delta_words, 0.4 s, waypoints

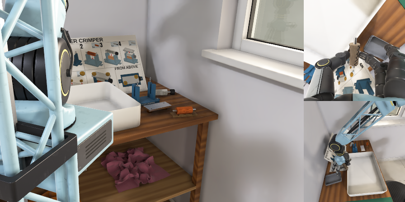R -377 353 1246, 1 100 -1, -91 1 43, 24, tips 0 -25 175, 30 95 176, 0 22 177, -30 108 171. Camera 522, 2 36 93, 100 -4 0

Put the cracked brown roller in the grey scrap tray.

R left 90 down 55 away 49 ccw 11 tipleft 1 close 15t500513496i500500500m500480493r500501500
